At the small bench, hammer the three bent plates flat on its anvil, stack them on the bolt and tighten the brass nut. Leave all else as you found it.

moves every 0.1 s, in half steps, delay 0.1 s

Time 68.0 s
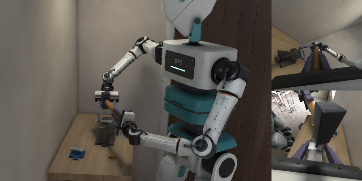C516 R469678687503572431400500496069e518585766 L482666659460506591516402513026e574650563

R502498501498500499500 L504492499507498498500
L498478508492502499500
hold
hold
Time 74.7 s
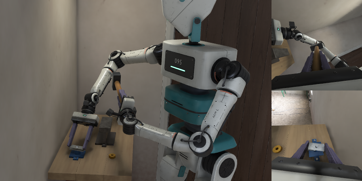C516 R438693637481572433404500527069e482604738 L489627652480478596522404483025e571645556

Re516524509
Re515524507
Re517524507
Re517528505
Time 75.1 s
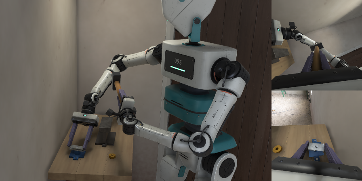C516 R438693637481572433404500527069e485609739 L489627652480478596522404483025e571645556

Re519528506
Re520528504
hold
Re508512501
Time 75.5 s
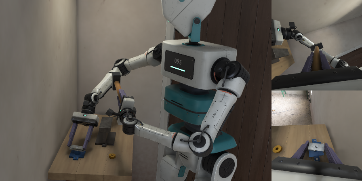C516 R438693637481572433404500527069e489615740 L489627652480478596522404483025e571645556

hold
hold
hold
Re492490499
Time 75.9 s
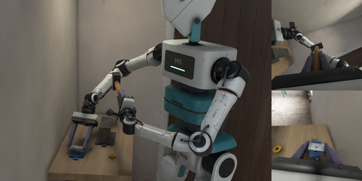C516 R438693637481572433404500527069e489616740 L489627652480478596522404483025e571645556

Re484478497
Re482472496
Re481472494
Re483474495
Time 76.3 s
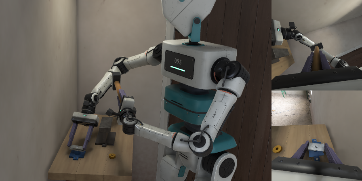C516 R438693637481571433404500527069e486610740 L489627652480478596522404483025e571645556

Re483472495
Re483474493
Re485478493
Re486480491
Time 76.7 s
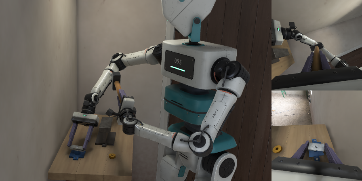C516 R438693637481571433404500527069e483606739 L489627652480478596522404483025e571645556

Re486478491
Re485476489
Re485476489
Re487478489
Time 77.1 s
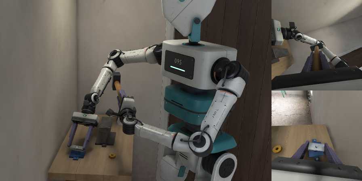C516 R438693637481571433404500527069e480601737 L489627652480478596522404483025e571645556

Re489482490
hold
hold
hold
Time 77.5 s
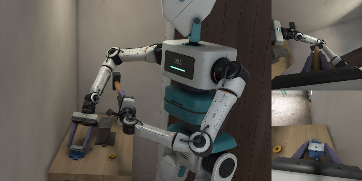C516 R438693637481572433404500527069e478598735 L489627652480478596522404483025e571645556

hold
Re508514507
Re515522513
Re513522511
Re513520511
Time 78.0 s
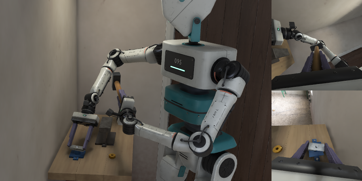C516 R438693637481572433404500527069e480601737 L489627652480478596522404483025e571645556

Re515522511
Re516526509
Re516524509
Re517526507
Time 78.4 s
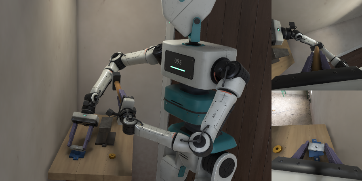C516 R438693637481572433404500527069e483607739 L489627652480478596522404483025e571645556

Re517524507
Re515524505
Re517526505
Re520528504
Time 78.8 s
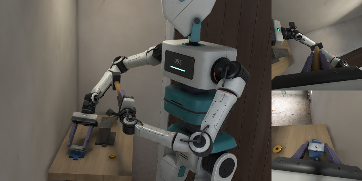C516 R438693637481572433404500527069e487612740 L489627652480478596522404483025e571645556

Re518526504
hold
hold
hold
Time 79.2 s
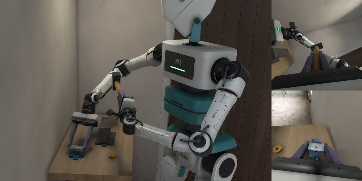C516 R438693637481572433404500527069e489616740 L489627652480478596522404483025e571645556

hold
R502500501500500500513
hold
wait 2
R498480499501500498500
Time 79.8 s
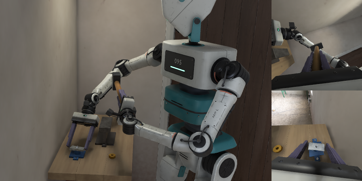C516 R439694637481572433404500527082e489615741 L489627652480478596522404483025e571645556

R498444499504504495500
R501422503510508489500
R504428506517512480500
R507440511520516477482
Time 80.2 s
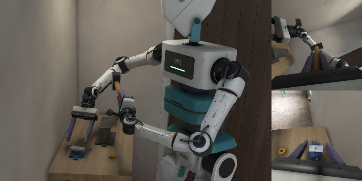C516 R439682638483576438405504531082e487609742 L489627652480478596522404483025e571645556

R508444520522518476500
R511446531524518476500
R516452537524518478500
R518458543524520478500 L492506498509496505500
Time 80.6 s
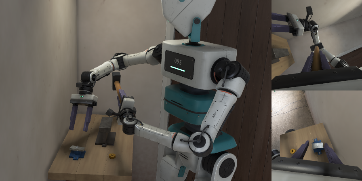C516 R440671642489587452411513544064e484606740 L489627652480478596522404483025e571645556

R520460548524520478500 L473544493502486507500
R521464553525520481500 L457576490497476510500
R522468555526520483500 L453586489494474511500
R522468555526522483500 L457580490494478511500
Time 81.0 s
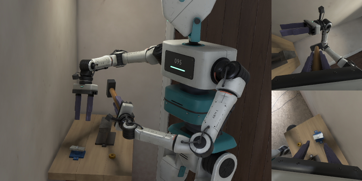C516 R445662654498596472423517562064e482601739 L482641650468486594527404495025e573648558

R524468556526522483500 L457580490494480511500
R523470558528520486500 L455580490494478513500
R523470560529520488500 L455580490492478512500
R523480554527522488500 L467562492494484511500
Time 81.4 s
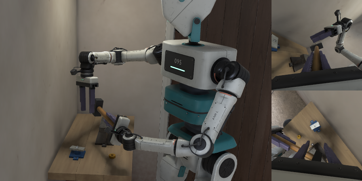C516 R449655667506599492436510576064e481599738 L471661648453497588531406514025e573650564

R518500542526522490500 L488526498503494509500
R512510527521516492500
R506506513 L505482504
hold
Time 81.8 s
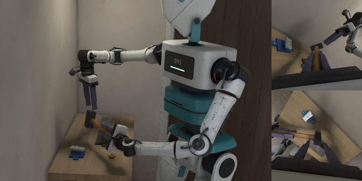C516 R452654675512599506447501585064e479599736 L468669647448502585532408521025e573651566

R502500501502500501500 L502486501510500507500
hold
R501500498
L504488501512500508500
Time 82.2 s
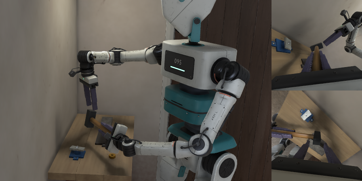C516 R452655676512599508448499585064e479599736 L468669647448502586532408521025e573651566

R500502500
R501522498498500499500
R501546498497498497500 L501486503510502507500
R500546500
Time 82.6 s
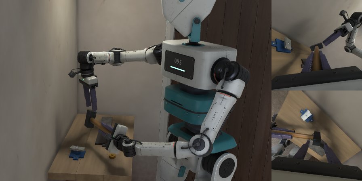C516 R452658675513599507448501585064e479601736 L468669646448501585533408521025e573651566

R502534501
R503518499500500500500 L504486501512500508500
hold
hold
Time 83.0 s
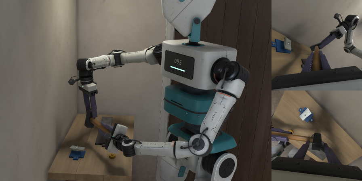C516 R452665675514599507447502585064e480602736 L468669647448501585533408521025e573651566

R500498500500500500462
hold
hold
hold
